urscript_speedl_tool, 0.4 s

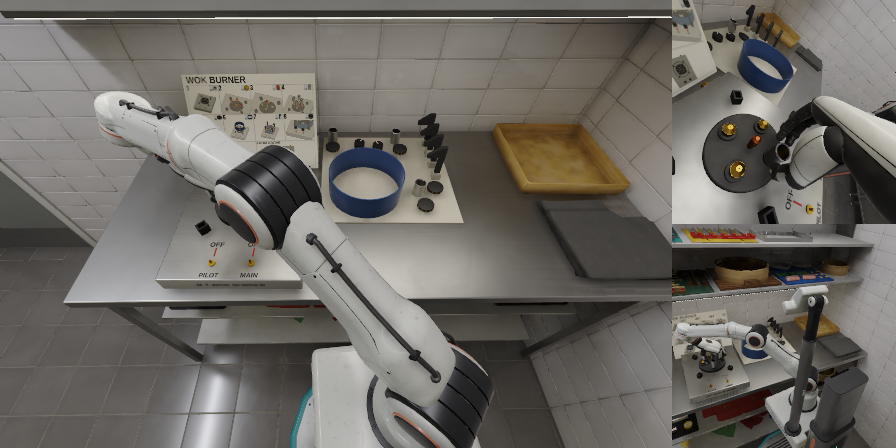R -264 578 512, 0 100 -1, 100 0 -1, 45, tips 21 34 177, 34 100 178, 9 100 178, -14 58 93, -31 57 82. Base. Camera 711, 0 80 61, 100 0 0

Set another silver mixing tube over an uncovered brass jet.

speedl(in_tool([0.024, 0.034, -0.096, -0.03, 0.06, 0.12]), a=5)
rq_move(158)
set_thumb([0.000, -0.005, 0.000])
set_index([-0.001, 0.005, 0.000])
set_middle([0.000, 0.005, 0.000])
set_ring([0.000, 0.000, 0.000])
set_little([0.002, -0.003, 0.005])
set_base([0.000, 0.000, 0.000])
